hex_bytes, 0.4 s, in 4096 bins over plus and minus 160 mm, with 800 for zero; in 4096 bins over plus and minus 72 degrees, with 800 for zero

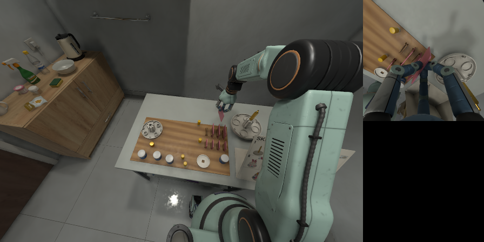R 255 587 482, -2 100 0, 100 2 6, 2, tips 0 -10 147, 7 4 146, -7 5 146. Base. Camera 1559, 0 83 56, 100 0 0

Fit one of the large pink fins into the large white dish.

939D1079E8187FA70BFFF80080C7F780F7F28027F17F2802800800800
